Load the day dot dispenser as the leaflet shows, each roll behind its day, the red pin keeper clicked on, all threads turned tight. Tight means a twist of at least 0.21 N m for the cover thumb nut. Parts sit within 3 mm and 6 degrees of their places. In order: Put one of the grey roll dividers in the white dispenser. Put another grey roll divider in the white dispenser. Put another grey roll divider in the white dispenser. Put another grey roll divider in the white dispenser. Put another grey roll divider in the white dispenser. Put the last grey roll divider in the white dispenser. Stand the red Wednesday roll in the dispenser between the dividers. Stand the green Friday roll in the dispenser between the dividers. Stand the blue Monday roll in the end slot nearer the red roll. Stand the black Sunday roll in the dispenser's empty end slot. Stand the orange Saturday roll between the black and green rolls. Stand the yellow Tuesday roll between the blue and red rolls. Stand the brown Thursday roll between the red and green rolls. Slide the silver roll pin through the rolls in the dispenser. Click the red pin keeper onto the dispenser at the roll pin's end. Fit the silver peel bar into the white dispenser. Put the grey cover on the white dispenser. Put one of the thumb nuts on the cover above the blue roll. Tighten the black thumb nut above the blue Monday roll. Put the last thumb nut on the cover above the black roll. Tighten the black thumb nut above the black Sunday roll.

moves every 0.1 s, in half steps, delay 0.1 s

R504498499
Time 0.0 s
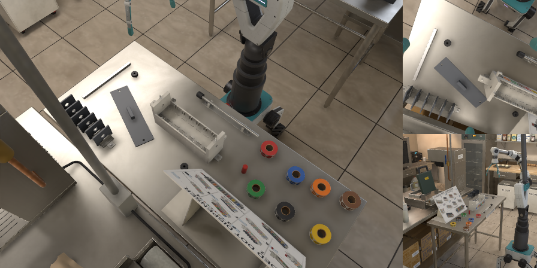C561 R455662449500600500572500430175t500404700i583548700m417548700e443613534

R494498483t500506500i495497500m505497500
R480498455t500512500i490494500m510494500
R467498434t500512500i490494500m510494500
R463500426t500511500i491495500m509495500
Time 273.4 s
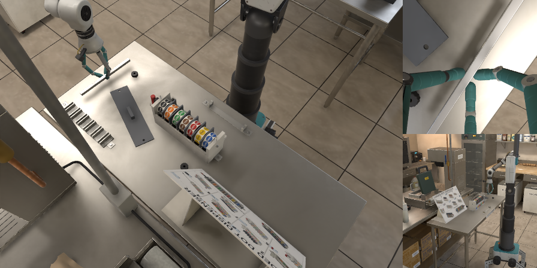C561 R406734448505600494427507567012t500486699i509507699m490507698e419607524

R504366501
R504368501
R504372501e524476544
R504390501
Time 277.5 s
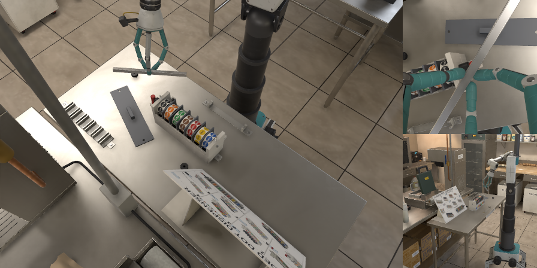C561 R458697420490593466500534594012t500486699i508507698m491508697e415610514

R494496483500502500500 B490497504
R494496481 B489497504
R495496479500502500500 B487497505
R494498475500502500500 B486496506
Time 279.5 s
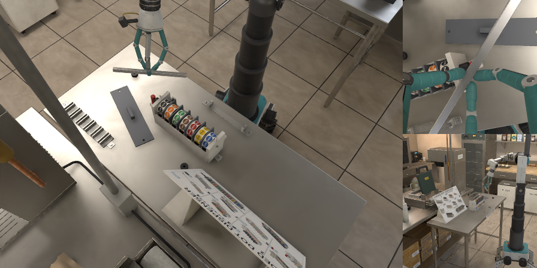C561 R458697420490594466500534594011t500486699i508507698m492508698e414615515

hold
hold
hold
hold
R512474497498504500500
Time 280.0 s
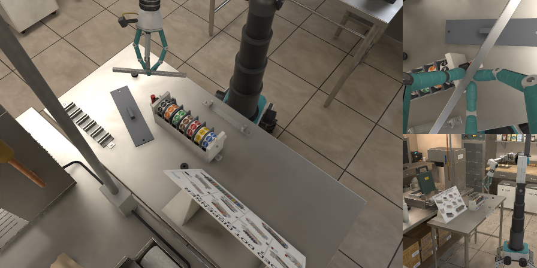C561 R458697420490594466500534594011t500486699i508507698m492508698e414615515

R524456490496510501500
R556456475492522500500
R586474462487536499500
R608490451484546500500
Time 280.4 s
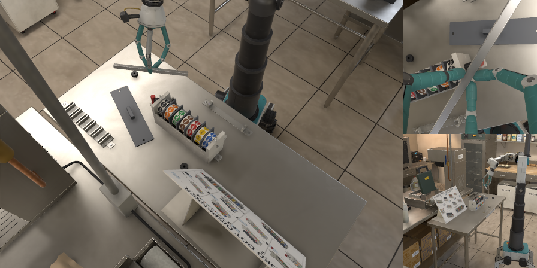C561 R463691417487592464508537593011t500487699i508507698m492508697e414617505

R619496444482552500500e536564324
R623500444482552500500e557568315
R623508446481552498500e580566318
R614530450481550498500e590550334
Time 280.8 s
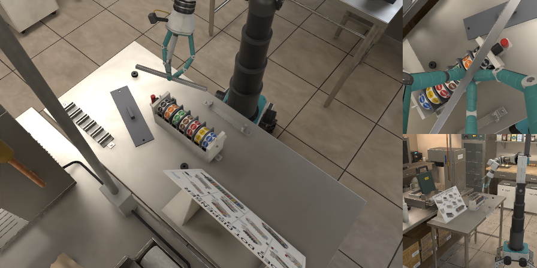C561 R482691407476589460535546582011t500487699i508507698m492508697e423629471

R601554457484544500500e590526355
R573584467488532501500e571510396
R545604482492520500500e549518444
R519620494e526536488
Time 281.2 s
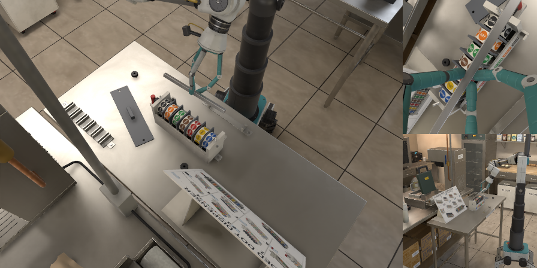C561 R497702398466585460553553566011t500487699i507507698m492508697e437634449

R506620501i499496499m501496499
R502606502
R502584502
R502550502
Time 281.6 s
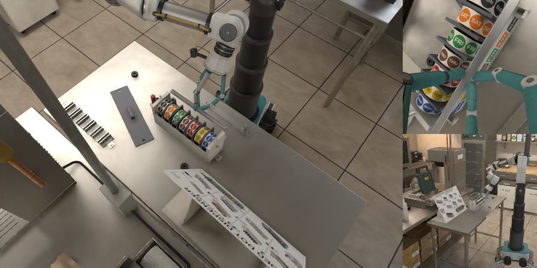C561 R498722398465585460555553564010t500487699i506507698m492508697e440642451

hold
hold
hold
R504498501i500495499m500495499
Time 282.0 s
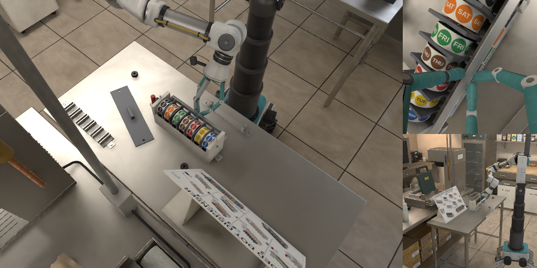C561 R498727398466585459555553564010t500487699i506507698m492508697e440644452

hold
R504498501497502505500e506494488
R502500502496502509500i498496499m501497500e514492478
R504500501495502513500e522490468
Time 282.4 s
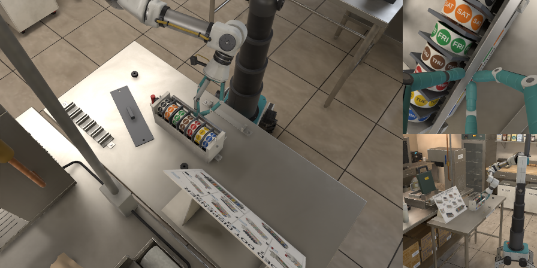C561 R498727398464583459554555563010t500486699i506507698m492507697e441643450

R504500501495502513500e522492470
R504504501494502512500e519490473
R502508502e512490481
R506508499e508486482
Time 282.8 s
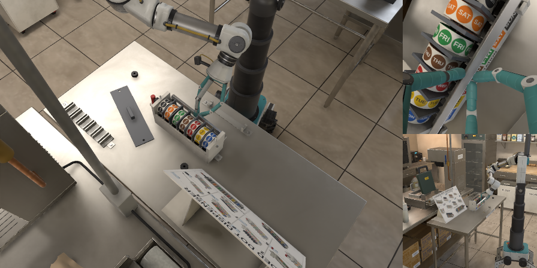C561 R498728398458580457551560561010t500487699i506508698m492508698e445642445

R507504496e506482482
R507502496500500498500e505480485
R508500498e501480487
R506500499497500497500e496480493
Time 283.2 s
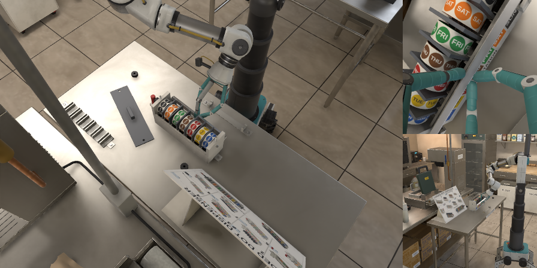C561 R498729397458580456551560561010t500487699i507508698m493508698e447639441

R504500501497500495500e493482497
Re492486500
hold
hold
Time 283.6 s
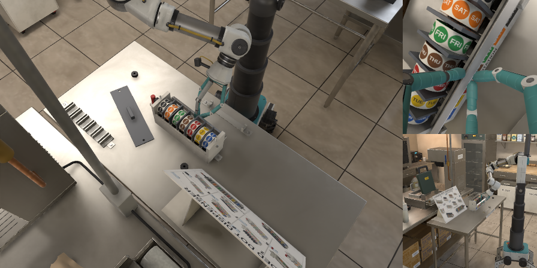C561 R499729397460580455553560560010t500487699i507508698m493508698e446637441

hold
R504500501t500505499i498496499
R504500501498500500500t500502500i499499500m500499500
Rt500499500i501500500m499500500
Ri501501500m499501500
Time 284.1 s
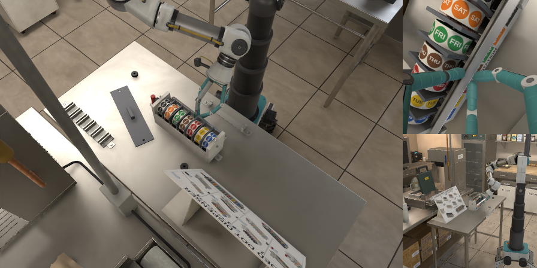C561 R499730397460580455553560560011t500486700i507508698m493508698e446637441

Rt500498499i502501500m498501500
Rt500498500i502501500m497501500
Rt500496500i505502500m495502500
Ri506501501m494501501
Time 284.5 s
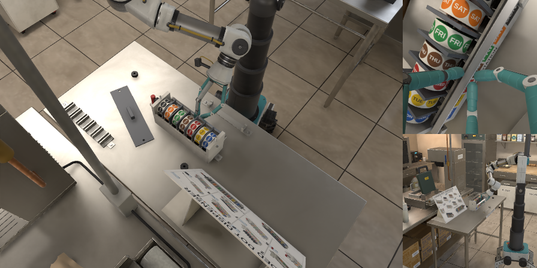C561 R499729397460580455553561560016t500483699i509509698m490509698e447637440

Ri506501501m494501501
Rt500499500i504500501m496500501
hold
Ri502500500m499500501
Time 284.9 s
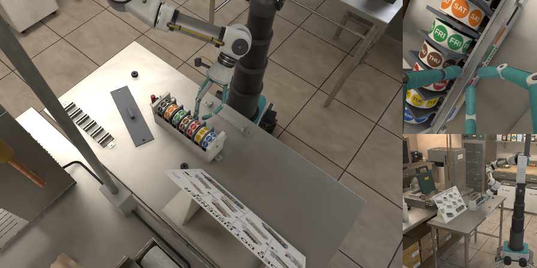C561 R499729397460580455553561560027t500480699i517510699m483510699e447637441

hold
R504496501i501500500
hold
hold
R502498502
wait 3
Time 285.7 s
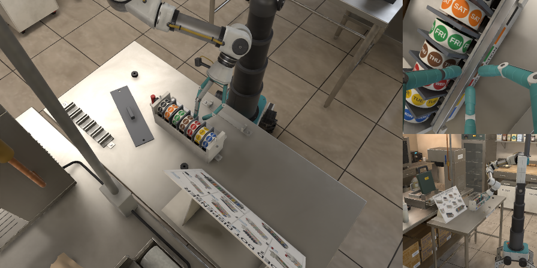C561 R499729397460580455553561560027t500480699i517510699m483510700e447637441

R502466502i501500500m499500500
R500432502
R486394503503502495500e459432511
R462382506508506490500e436414533
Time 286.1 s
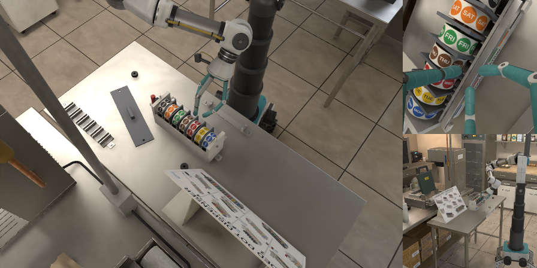C561 R498720398460580455553560560028t500480699i518510699m482510700e444632441

R424394509514512482500e405408577
R390422513521518477500e389418617
R366454514524522472500e384432651
R354476517527522467500e405448661
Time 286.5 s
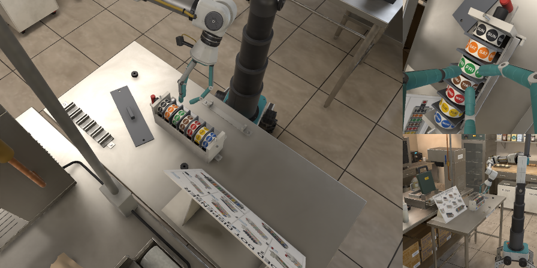C561 R482706400468589468565546560028t500480699i518510699m482510700e427617458

R350488515527524465500e423460659
R350494515527524465500
R354500515525524468500
R358512516525522468500
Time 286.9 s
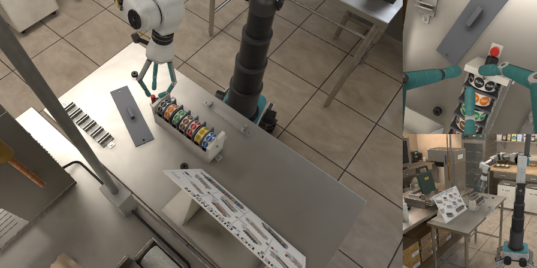C561 R456705405484598487581521555028t500480699i518510699m482510700e416612483

R376540514522520472500
R398570511517516478500
R436596506511510487500
R466608506
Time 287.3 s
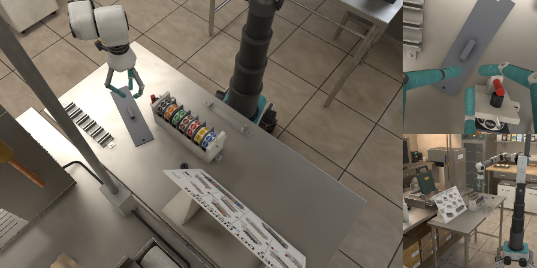C561 R438716408499600499588502547028t500480699i518510699m482510700e415616490

R491600504502502498500e509534484
R500582502e509532486
R502548502e506520490
hold
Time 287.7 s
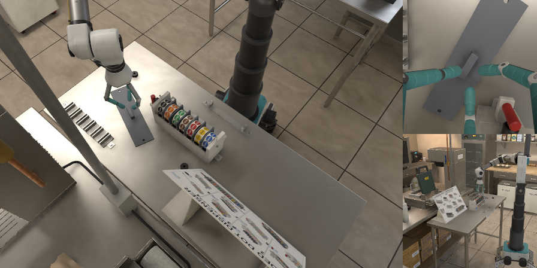C561 R436732408500600501588500547028t500480699i518510699m482510700e417622487

R502504502
hold
hold
R502514502
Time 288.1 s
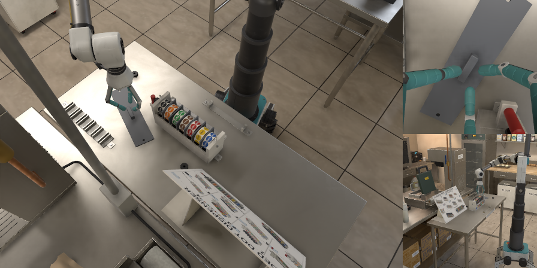C561 R436733408500600500588500547028t500480699i518510699m482510700e417622487

R502532502
R502542502
R500540500
R502532500
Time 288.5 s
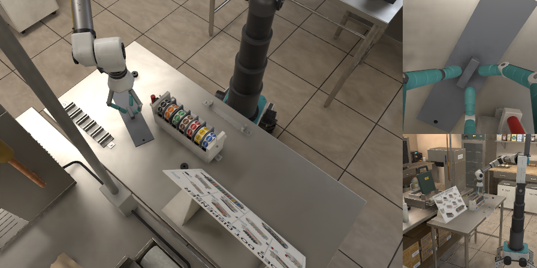C561 R436739408500600500589500547028t500480699i518510699m482510700e418625485

R502526502
R504516501
R502506502
hold
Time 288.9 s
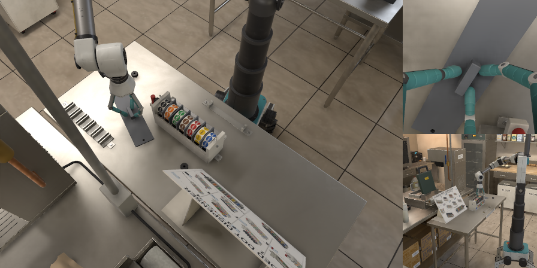C561 R436743408500600500588500547028t500480699i518510699m482510700e418627484

hold
Rt500503500i498499500m503498500
Rt500505500i496498500m505497500
Rt500505500
Rt500505500i496498500m505497500
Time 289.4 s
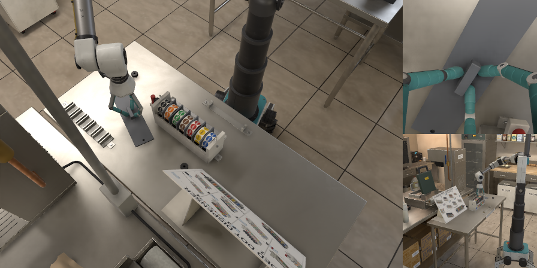C561 R436743408500600500588500547021t500484700i515509699m486509700e418627484

Rt500500499i496497500
Rt500504499i496497499m505496498
Rt500509497i492494497m509493496
Rt500512496i491494496m510493495
Ri492494496m508493496
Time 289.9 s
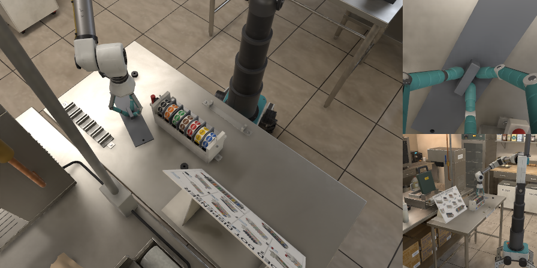C561 R436743408500600500588500547015t500485699i511508699m490508699e418627484

Rt500512497i494492497m507491497
Rt500510497
Ri496491498m505490497
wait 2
R502466502
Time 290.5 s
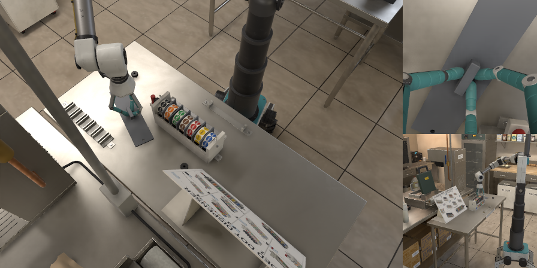C561 R436743408500600500588500547013t500485699i509507698m492507698e418627484

R502434502i497492497m504490497
R504402499
R511386495500498502500
R523382485500494502500i492495497m509494496e491454504
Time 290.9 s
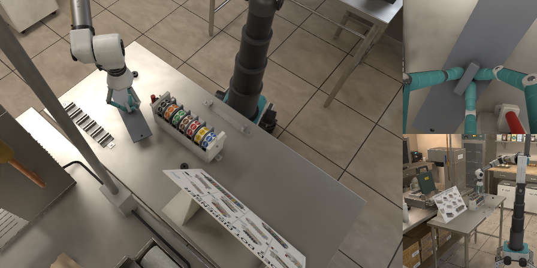C561 R436729408499600500588501547013t500484699i509506698m491506698e416621488

R540390470500490500500e496458484
R561412453502486500500
R579434439502482500500i495493498
R590456428502478500500i496493498m505492498
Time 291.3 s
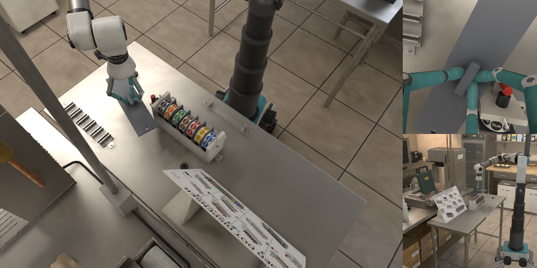C561 R445713401499600500585501553010t500485699i507507697m494507698e417615481

R593472424500476500500
R595478423500474500500
R597482423500474500500
R597482423500474500500m504491497
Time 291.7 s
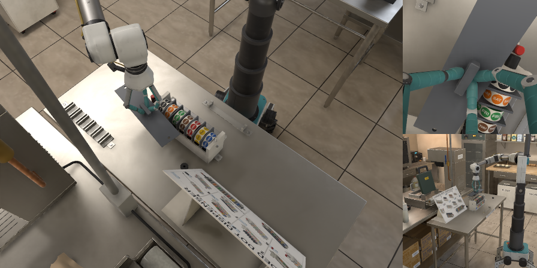C561 R460709387500600500575500566010t500485699i507507698m494507698e423616464

R595484423498476500500e552496410
R582484434498480500500e548496423
R565488451498484500500i497492498
R539490473498490500500
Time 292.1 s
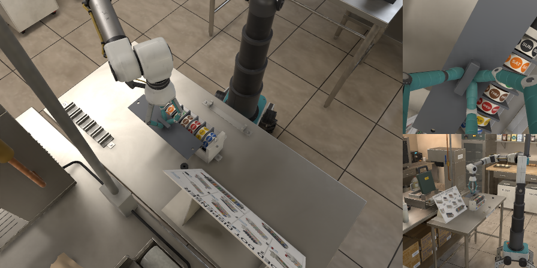C561 R475707374499600500566500575010t500485699i507507698m494507698e432615450

R518494488
R506496499
Rm503491497
hold
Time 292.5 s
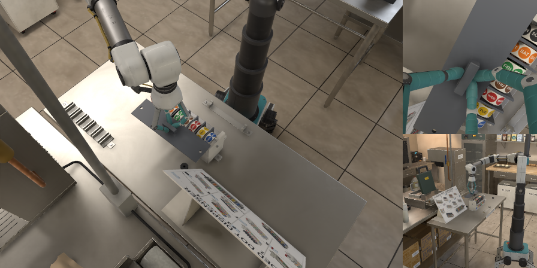C561 R477707373499600499565501576010t500485699i507506698m494507698e433615448

R505496503
R514498517
R527500531498502500500
R536500543
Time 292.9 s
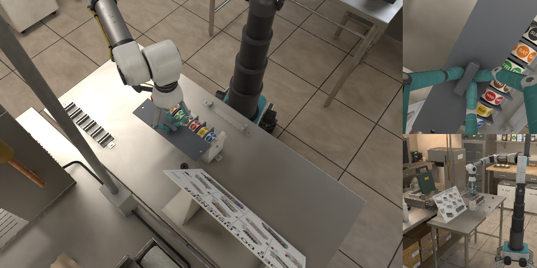C561 R479707375499600499565501576010t500484699i507506698m494506698e432616449

R542500548496502501500
R542500548496502501500i498492498m502491498
R542500548
R539500545498502500500
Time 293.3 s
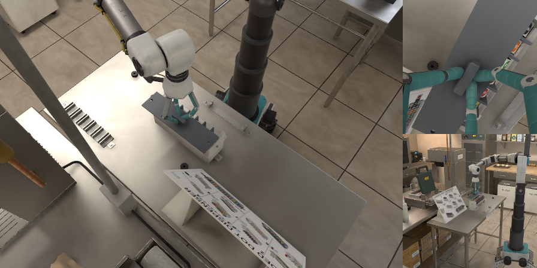C561 R485707383499600497566503575010t500484699i507506698m494506698e431616451

R536500541
R525500527500502500500
R514498515
R505498505
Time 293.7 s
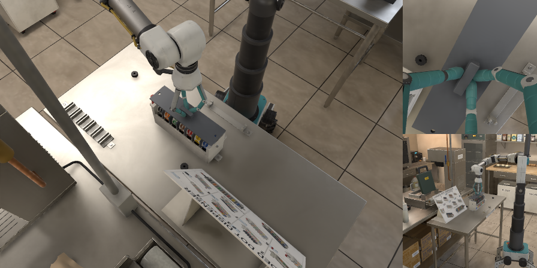C561 R490708388499600496567504575010t500484699i507506698m494506698e430616452

hold
hold
R504502501498498502500
R506508501497498505500t500512496m501490498
R507512503
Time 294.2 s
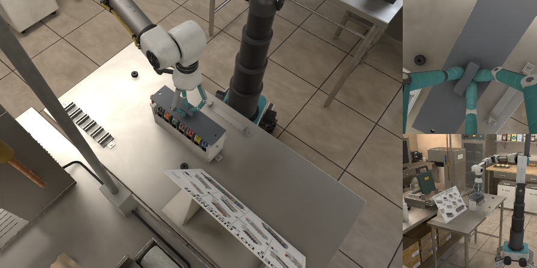C561 R490709388498600496566505575010t500484699i507506698m494506698e430617452

R504514501
R502516502
R500518502
R500518502
